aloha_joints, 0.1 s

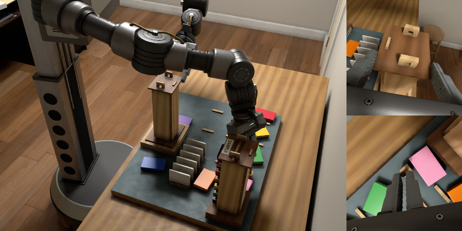R joints 84 26 -98 45 -67 -15 -32, 721 -407 944, 28 -24 -93, -65 -76 0, 7. L joints 87 -1 -101 89 -18 8 -98, 439 -250 1089, -17 -87 -47, -98 19 0, 81. Torso joints 815. Base. Camera 653 -1228 1756, -16 75 -64, 98 21 0
[1.514, -0.013, -1.771, 1.558, -0.306, 0.143, -1.709, 0.74, 1.463, 0.456, -1.712, 0.778, -1.176, -0.264, -0.551, 0.07, 0.815, 0.000, 0.000, 0.000]

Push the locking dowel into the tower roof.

[1.513, -0.013, -1.771, 1.555, -0.306, 0.146, -1.710, 0.65, 1.463, 0.455, -1.712, 0.777, -1.176, -0.264, -0.551, 0.00, 0.815, 0.000, 0.000, 0.000]
